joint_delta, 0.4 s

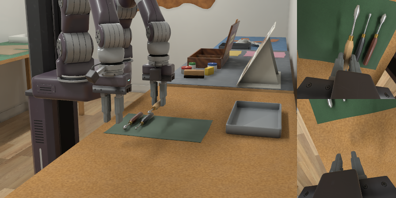R joints 46 12 22 113 0 33 -136, 291 -426 82, 1 0 -100, 100 -1 1, 25. L joints -52 40 10 80 0 51 -37, 352 -189 72, 0 0 -100, -100 0 0, 18. Torso joints 670. Base. Camera 719 -1432 413, -30 92 -25, 95 31 -1

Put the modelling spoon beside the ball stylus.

L497515508496500482499492
